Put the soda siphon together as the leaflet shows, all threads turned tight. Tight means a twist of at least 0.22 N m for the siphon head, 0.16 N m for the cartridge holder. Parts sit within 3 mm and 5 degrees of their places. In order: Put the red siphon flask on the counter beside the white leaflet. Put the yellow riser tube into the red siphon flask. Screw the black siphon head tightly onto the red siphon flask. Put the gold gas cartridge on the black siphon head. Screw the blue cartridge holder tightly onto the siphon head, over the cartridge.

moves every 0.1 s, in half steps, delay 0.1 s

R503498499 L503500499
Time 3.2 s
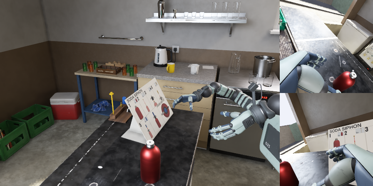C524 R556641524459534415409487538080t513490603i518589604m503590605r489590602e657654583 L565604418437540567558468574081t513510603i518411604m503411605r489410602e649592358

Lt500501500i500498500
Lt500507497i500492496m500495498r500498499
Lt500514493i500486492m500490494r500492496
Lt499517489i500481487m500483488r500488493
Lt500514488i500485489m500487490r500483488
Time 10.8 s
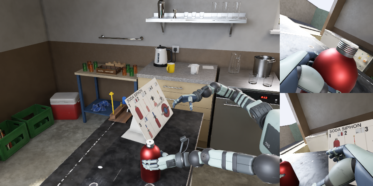C524 R555642523459535416409487539080t513490603i518589604m503590605r489590602e656653583 L508667449435527571574500567081t513505604i517406601m503406603r489408601e598626383

R498528463518516488500 L515444489
R498530461521520485500 L530438478
R498528461524520482500 L550454461
R496526462523520481500 L563478449
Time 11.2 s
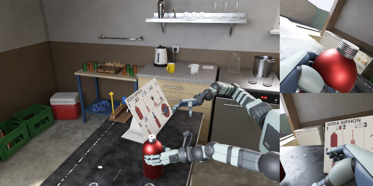C524 R554650516454552428414491550080t513490603i518589604m503590605r489590602e649639582 L513657445435526571574500567081t512505604i517406601m503406603r489407601e603620376

R493526463523522481500 L569492445
R494526465521522478500 L569494445
R495526464521522478500 L571492446
R495528464520522478500 L569492445
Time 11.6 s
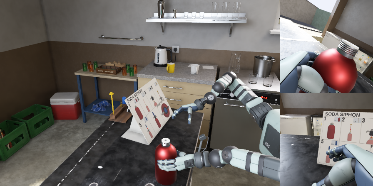C524 R552656509453569445421496562080t513490603i518589604m503590605r489590602e635615570 L527656433435526571574500568081t512505604i517406601m503406603r489407601e612617362

R492530460518522477500 L571492446
R492530460517520479500 L565494450
R494528465513516484500 L555494459
R495522474509510488500 L540494470
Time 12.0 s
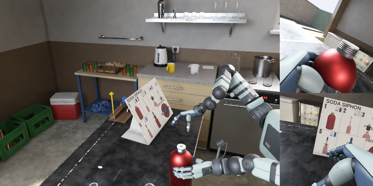C524 R550664501458582461431499572080t513490603i518589604m503590605r489590602e622600549 L541655422435526571574499568081t512505604i517406601m503406603r489407601e624618350

R498512488 L522496487
R501502498501502498500 L509496499i501516504m501512502r501507502
L505496504499502502500
R504498501
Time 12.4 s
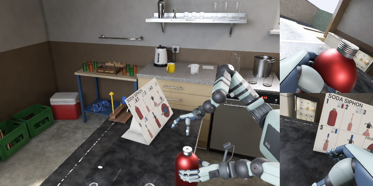C524 R549666499460584463433500574080t513490603i518589604m503590605r489590602e619599545 L543655420435526572574500567081t512505604i517406601m503406603r489407601e627619347

hold
hold
R502494501 L502492501
R502486501e496492500 L502484501e496490500
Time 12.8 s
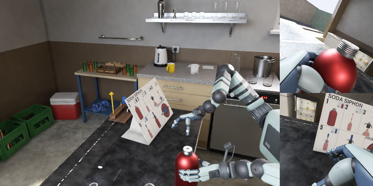C524 R549665499460584463433500574080t513490603i518589604m503590605r489590602e619599545 L543655420435526572574500567081t512505604i517406601m503406603r489407601e627619347

R504476501e496480500 L502472501e496480500
R504466501e496468500 L504462501e496468500
R504458501e496462499 L504456501e497460501
R502450501e498456499 L504448501e499454504
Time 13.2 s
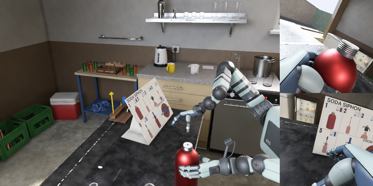C524 R549658499460584463433500574080t513490603i518589604m503590605r489590602e619592545 L543648420435526572574500567081t512505604i517406601m503406603r489407601e627613347

R502444501e503454499 L502442501e500450504
R504450501e501458498 L504446501e499454504
R504458501e498460499 L504454501e497458501
R502460501e496460499 L504456501e497460501
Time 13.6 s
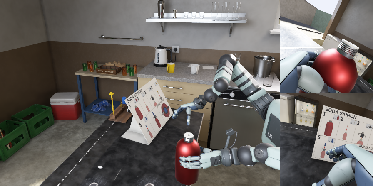C524 R549648499460584463433500574080t513490603i518589604m503590605r489590602e620583545 L543637420435526572574500567081t512505604i517406601m503406603r489407601e627603347

R502458501e496460499 L502456501e497460501
R504456501e498460499 L503454499e497458501
R504458501e496460499 L504456500e497458501
R504456501e496460499 L504454501e497458501
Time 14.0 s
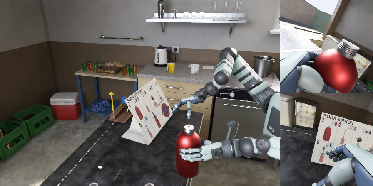C524 R549639499460584463433500574080t513490603i518589604m503590605r489590602e620574545 L543628420435526572574500567081t512505604i517406601m503406603r489407601e627594347

R502454501e498458499 L504452501e497458503
R502456501e496458499 L502454501t502468501m501513502r500508502e497458503
R504458500e496458499 L504454501e497458501
R504456500e496458499 L504454501e497458501
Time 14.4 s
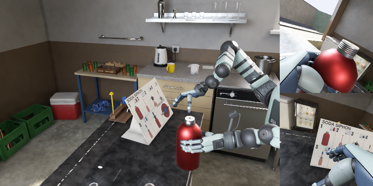C524 R549629499460584463433500574080t513490603i518589604m503590605r489590602e620564545 L543619420435526572574500567081t512506604i517406601m503406603r489408601e627584347

R504454501e498458499 L504452501e497458501
R502456501e498458499 L504454501e497458501
R502458501e496460499 L504456500e497458501
R504456501e498460499 L504454500e497458501
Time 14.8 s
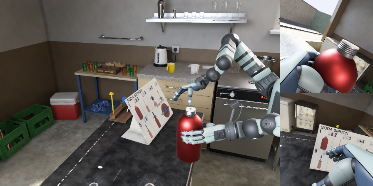C524 R549620499460584463433500574080t513490603i518589604m503590605r489590602e620555545 L543610420435526572574500567081t512506604i517406601m503406603r489408601e627575347

R504458501e498460499 L502454501e497458501
R504458501e496460499 L504456501e497460503
R504456501e496458499 L504454501e497458503
R504456501e496458499 L504454501e497458501
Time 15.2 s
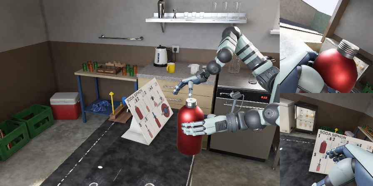C524 R549611499460584463433500574080t513490603i518589604m503590605r489590602e620546545 L543600420435526572574500567081t512506604i517406601m503406603r489408601e627566347

R504458501e496460499 L504456501e496460500
R502466501e493462497 L504462501e496464500
R502474501e493470497 L503472499e496472500
R503482499e494482498 L503482499e496484500
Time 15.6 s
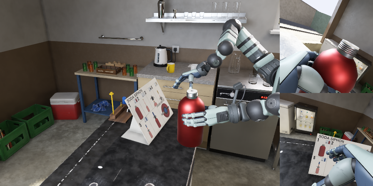C524 R549604499460584463433500574080t513490603i518589604m503590605r489590602e619537545 L543593420435526572574500567081t512506604i517406601m503406603r489408601e627558347

R504492500 Le495496502
hold
L504494501
hold
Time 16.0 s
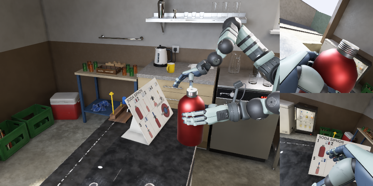C524 R549603499460584463433500574080t513490603i518589604m503590605r489590602e619537545 L543593420435526572574500567081t512506604i517406601m503406603r489408601e627557347

hold
B500499499
B498495496
B496487490
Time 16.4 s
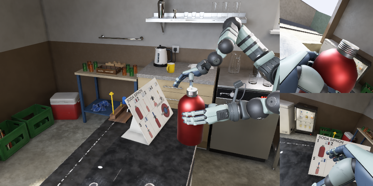C524 R549603500460584464433500574080t513490603i518589604m503590605r489590602e620537546 L543593421436526572575500567081t512506604i517406601m503406603r489408601e627557348

B492477482
B489468475
B486460468
Lt503468501i500515504r502508502 B484453463
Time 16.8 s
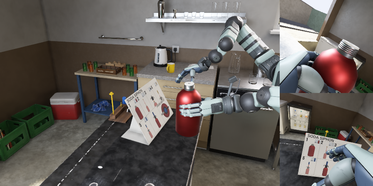C524 R557603522457584467438500579080t513490603i518589604m503590605r489590602e630537564 L545592444441526577579500561081t512506604i517406601m503406603r489408601e623557365

B481447458
L504496500500498500500 B479442455
B478440452
B477437449
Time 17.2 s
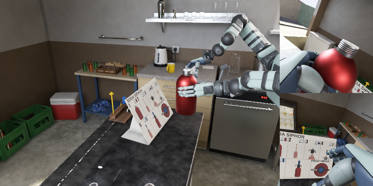C524 R575603563453584473449500586080t513490603i518589604m503590605r489590602e653537594 L553592487451526583586500550081t512506604i517406601m503406603r489408601e619557398

B476436448
B475434447
L506494502 B476437449
B477438450
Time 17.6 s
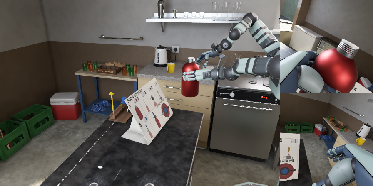C524 R603603607449584480464500593080t513490603i518589604m503590605r489590602e685537624 L570592535465526590593500536081t512506604i517406601m503406603r489408601e621557437

B479443455
B481447458
B484453463
Lt501469501m500513502r501508502 B486460468
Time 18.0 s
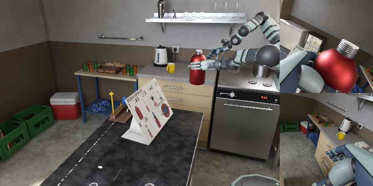C524 R632603639447584487476500597080t513490603i518589604m503590605r489590602e714537646 L589592573477526594597500524081t513506604i517406601m503406603r489408601e627557468

B489468474
B492476481
B495484488
hold
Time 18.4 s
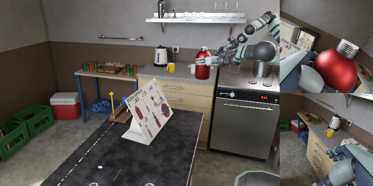C524 R647603653446584490482500598080t513490603i518589604m503590605r489590602e729537654 L600592589482526595598500518081t512506604i517406601m502406603r489408601e631557482

hold
R497498492
hold
hold
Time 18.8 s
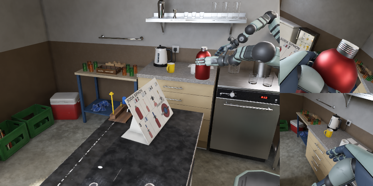C524 R645603652447584490482500598080t513490603i518589604m503590605r489590602e729537654 L598593588482526595598500518081t512506604i517406601m502406603r489408601e631557482

hold
hold
hold
hold
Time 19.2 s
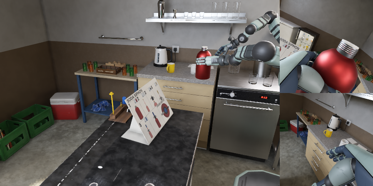C524 R646603653446584490482500598080t513490603i518589604m503590605r489590602e730537655 L600592589482526595598500518081t512506604i517406601m502406603r489408601e631557483

Lt500469501m502514502
hold
B504497501
B510492502
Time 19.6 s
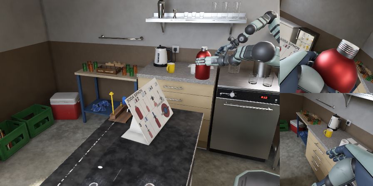C524 R646603653447584490482500598080t513490603i518589604m503590605r489590602e729537655 L599592589482526595598500518081t511506604i517406601m503406603r489408601e631557483

B518487504
B525482506
B531477507
B537472508
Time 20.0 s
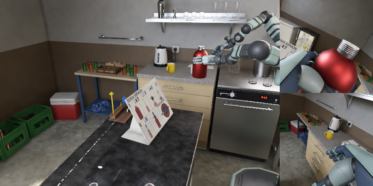C524 R639603663447584489480500598080t513490603i518589604m503590605r489590602e722537666 L593592598481526595598500520081t511506604i517406601m503406603r489408601e627557493

B543469510
B547466511
Lt502469501i500514504m501514502r501509503 B551463512
B553461513
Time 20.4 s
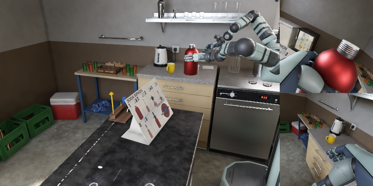C524 R625603682447584488477500597080t513490603i518589604m503590605r489590602e708537688 L581592616478526594597500523081t511506604i517406601m503406603r489408601e619557512

B555460513
Lr501511503 B555460513
B555460512
B554460512
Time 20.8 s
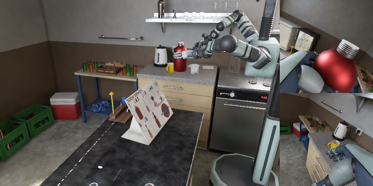C524 R607603705448584485473500596080t513490603i518589604m503590605r489590602e690537714 L566592637474526593596500527081t512506604i517406601m503406603r489408601e608557534

B552462512
B548465512
B544468511
B540470509
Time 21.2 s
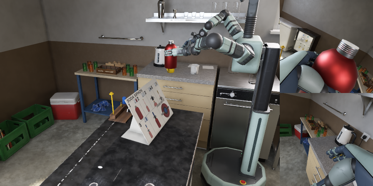C524 R591603724448584483470500595080t513490603i518589604m503590605r489590602e674537736 L552592655471526592595500530081t512506604i517406601m503407603r489408601e598557553

B534475508
B527481506
B521485505
B513490503
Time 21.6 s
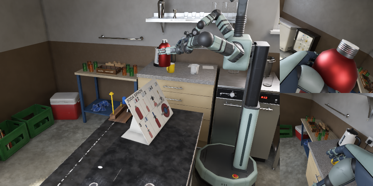C524 R581603736449584482468500595080t513490603i518589604m503590605r489590602e664537749 L544592666469526591595500532081t512506604i517406601m503407603r489408601e591557564

B506495502
hold
hold
hold
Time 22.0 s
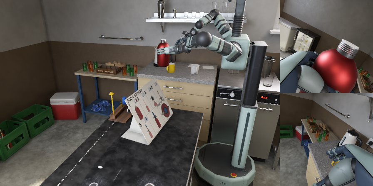C524 R580603736448584482468500595080t513490603i518589604m503590605r489590602e662537751 L543592666469526591595500532081t512506604i517406601m503407603r489408601e590557566

hold
hold
hold
hold
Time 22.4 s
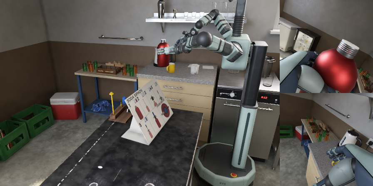C524 R579603737449584482468500595080t513490603i518589604m503590605r489590602e662537751 L543592667469526591595500532081t512506604i517406601m503407603r489408601e590557566

hold
hold
hold
B501500500
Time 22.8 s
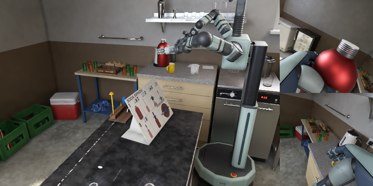C524 R580603736449584482468500595080t513490603i518589604m503590605r489590602e662537751 L543592666469526591595500532081t512506604i517406601m503407603r489408601e590557566

B504500500
B508499501
B512499501
B516498501
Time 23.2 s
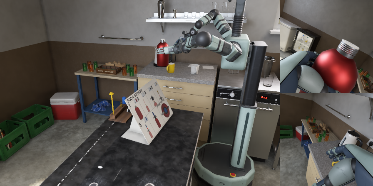C524 R577603737449584482467500595080t513490603i518589604m503590605r489590602e659537752 L540592667469526591595500533081t512506604i517406601m503407603r489408601e587557567

B519498501
B523498502
B526498502
B529497502
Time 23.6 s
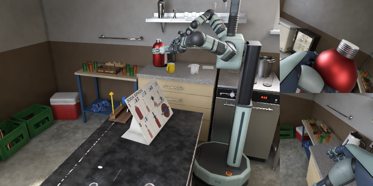C524 R568603741449584482467500594080t513490603i518589604m503590605r489590602e650537756 L532592671468526591594500533081t512506604i517406601m503407603r489408601e579557571

B533497502
B536497503
Lt503469501i501513503m500513501r500511503 B538497503
B541496503
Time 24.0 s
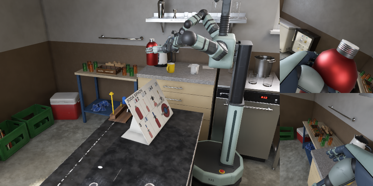C524 R553603747449584482466500594080t513490603i518589604m503590605r489590602e635537763 L517592677467526591594500534081t512506604i517406601m503407603r489408601e566557577

B543496503
Lt501469501r501508502 B546496503
B549496504
B551495504
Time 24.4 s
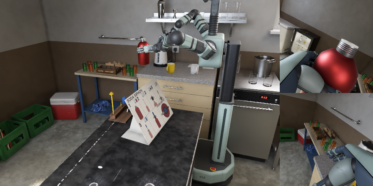C524 R535603754449584481465500594080t513490603i518589604m503590605r489590602e617537771 L500592684467526591594500535081t513506604i517407601m502407603r488409602e549557585

B553495504
B554495504
Lt499469501m501513502r501509502 B555495504
B557495504
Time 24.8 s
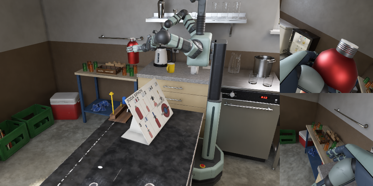C524 R512603763449584480464500593080t513490603i518589604m503590605r489590602e594537780 L478592692465526590593500536081t513506604i517406601m502407603r488408602e529557593

B558495504
Lr502510503 B559495504
B558495504
B559495504
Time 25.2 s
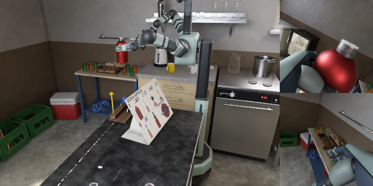C524 R488603772450584480463500593080t513490603i518589604m503590605r489590602e570537790 L454592701464526590593500537081t512506604i517406601m502406603r489408602e507557602

Lr501509502 B560494505
B559494505
B558495504
B558495504
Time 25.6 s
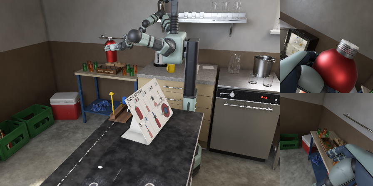C524 R463603781450584479462500592080t513490603i518589604m503590605r489590602e544537800 L430592709463526589592500538081t511506604i517406601m503406603r489408601e484557612

Lr501511503 B558495504
B556495504
B555495504
Lr501510502 B553495504
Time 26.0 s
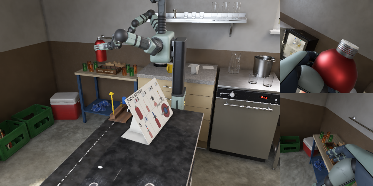C524 R439603789450584479461500592080t513490603i518589604m503590605r489590602e520537809 L407592717462526589592500539081t511506604i517406601m503406603r489408602e462557620

B553496504
B550496504
B548496504
B546496503
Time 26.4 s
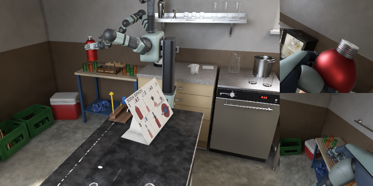C524 R417603796450584478460500591080t513490603i518589604m503590605r489590602e498537817 L387592723461526588591500540081t511506604i517406601m503406603r489408601e443557627

B543496503
B541496503
B538496503
B535497502
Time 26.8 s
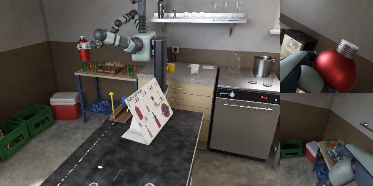C524 R400603802451584478459500591080t513490603i518589604m503590605r489590602e481537823 L370592728460526588591500541081t511506604i517406601m503406603r489408601e427557633

B532497502
B529497502
B526497502
B522498502
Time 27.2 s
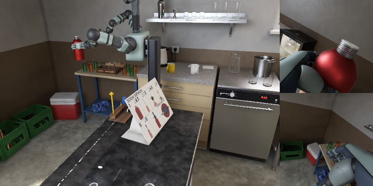C524 R387603805451584477458500591080t513490603i518589604m503590605r489590602e468537828 L358592732460526588591500542081t511506604i517406601m503406603r489408601e415557637

B519499502
B515499501
B512499501
B508499501
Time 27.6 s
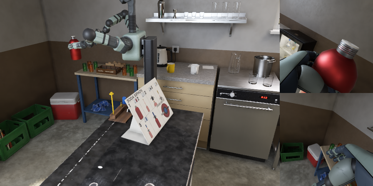C524 R381603807451584477458500591080t513490603i518589604m503590605r489590602e461537830 L351592734459526588591500542081t511506604i517406601m503406603r489408601e409557639

hold
B502500501
B504500506
B509500514
